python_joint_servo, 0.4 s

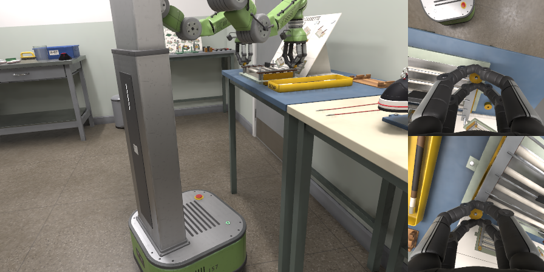R joints -13 17 21 76 117 152 33, 548 -88 888, 0 0 -100, -12 99 0, 0, tips 19 -4 146, 18 3 145, -18 3 147, -18 -3 145. L joints -3 -15 60 67 58 -145 -40, 484 181 888, 1 0 -100, 17 98 0, 0, tips 19 1 144, 18 -5 146, -18 -1 146, -18 6 147. Torso joints 729. Base. Camera -446 -997 1055, 46 81 -35, 86 -51 -6
right.servo_j([-0.230, 0.302, 0.373, 1.327, 2.035, 2.651, 0.577])
right.gripper.move(0.000)
right.move_thumb(0.019, -0.004, 0.146)
right.move_index(0.018, 0.003, 0.145)
right.move_middle(-0.018, 0.003, 0.147)
right.move_ring(-0.018, -0.003, 0.145)
left.servo_j([-0.045, -0.254, 1.046, 1.164, 1.008, -2.535, -0.691])
left.gripper.move(0.000)
left.move_thumb(0.019, 0.001, 0.144)
left.move_index(0.018, -0.005, 0.146)
left.move_middle(-0.018, -0.001, 0.146)
left.move_ring(-0.018, 0.006, 0.147)
torso.move(0.729)
base.move(0.000, 0.000, 0.000)

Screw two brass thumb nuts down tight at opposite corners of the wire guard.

right.servo_j([-0.230, 0.330, 0.304, 1.375, 2.010, 2.676, 1.522])
right.move_thumb(0.018, 0.010, 0.139)
right.move_index(0.018, -0.015, 0.134)
right.move_middle(-0.018, -0.019, 0.133)
right.move_ring(-0.018, 0.016, 0.135)
left.servo_j([-0.043, -0.190, 0.903, 1.285, 1.096, -2.635, -1.579])
left.move_thumb(0.018, -0.010, 0.138)
left.move_index(0.018, 0.015, 0.134)
left.move_middle(-0.018, 0.019, 0.133)
left.move_ring(-0.018, -0.017, 0.134)
torso.move(0.732)
